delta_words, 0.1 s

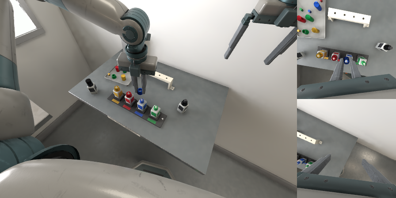R 364 268 380, 0 100 0, 97 0 -25, 128. L -37 404 339, 0 100 1, 98 0 -21, 23. Base. Camera 536, 0 81 58, 100 0 0

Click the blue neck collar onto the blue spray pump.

R right 0 L right 7 down 9 near 21 tipnear 1 close 23 B500500500
